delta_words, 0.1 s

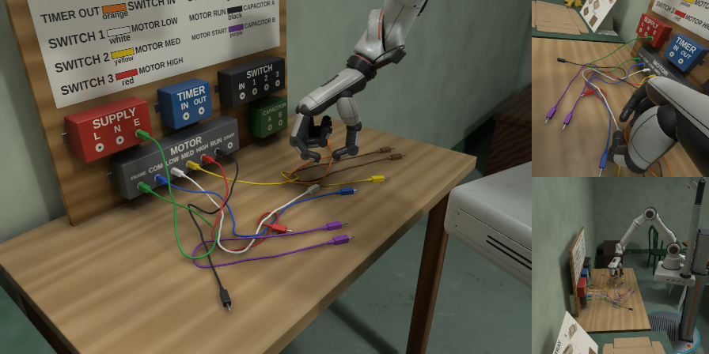R 110 419 826, 2 96 -30, -100 0 -6, 10, tips 25 44 154, 25 88 156, 9 62 105, -14 57 93, -30 55 84. Base. Camera 497, -2 48 88, 100 4 0

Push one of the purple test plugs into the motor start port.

R left 4 up 3 near 16 tipnear 1 ccw 9 tipright 1 open 1t500501500i500501500m500500500r500500501l500500501 B500500500
